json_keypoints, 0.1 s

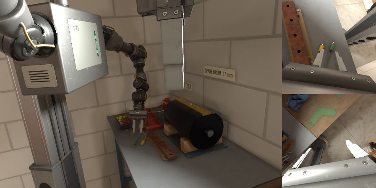R 475 -418 534, 0 0 -100, 0 -100 0, 110. L 209 307 74, -2 -51 -86, -100 -3 4, 33. Base. Camera 486 -688 577, -22 94 -26, 97 21 -9
{"right": {"points": [475.3, -417.6, 654.3, 475.4, -352.6, 534.3, 475.4, -482.6, 534.3]}, "left": {"points": [211.3, 368.5, 176.4, 182.9, 306.1, 74.6, 235.3, 307.5, 72.6]}, "base": [0.0, 0.0, 0.000]}

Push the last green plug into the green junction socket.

{"right": {"points": [475.8, -417.8, 654.0, 475.9, -352.8, 534.0, 475.8, -482.8, 534.0]}, "left": {"points": [202.8, 346.2, 165.4, 168.7, 281.0, 67.1, 220.8, 275.0, 66.9]}}
